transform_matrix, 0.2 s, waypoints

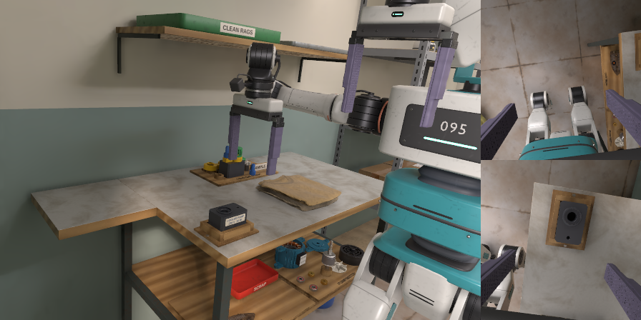R 343 -375 189, 0 0 -100, 0 -100 0, 128. L 370 -50 372, 0 0 -100, 0 -100 0, 128. Base. Camera 951 207 431, -67 -69 -27, -73 68 9
right matrix: 1.000 -0.001 -0.005 0.343 -0.001 -1.000 -0.002 -0.375 -0.005 0.002 -1.000 0.189; gripper: 0.128
left matrix: 1.000 0.001 0.000 0.370 0.001 -1.000 -0.002 -0.050 0.000 0.002 -1.000 0.372; gripper: 0.128
base: 0.000 0.000 0.000

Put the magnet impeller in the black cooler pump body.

right matrix: 1.000 -0.001 -0.004 0.342 -0.001 -1.000 0.000 -0.377 -0.004 0.000 -1.000 0.189
left matrix: 1.000 0.000 0.000 0.369 0.000 -1.000 0.000 -0.052 0.000 0.000 -1.000 0.371
base: 0.000 0.000 -0.094
